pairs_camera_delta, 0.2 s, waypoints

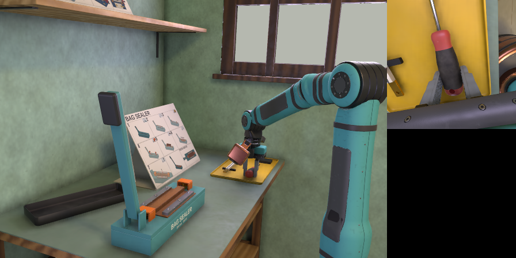R 236 184 1503, -4 98 21, 92 12 -38, 33. Camera 1305, 3 -98 -21

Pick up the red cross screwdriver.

position x=-11 y=-57 z=-10 rotation rx=-0.1 ry=+0.5 rz=-0.3 grip=-32
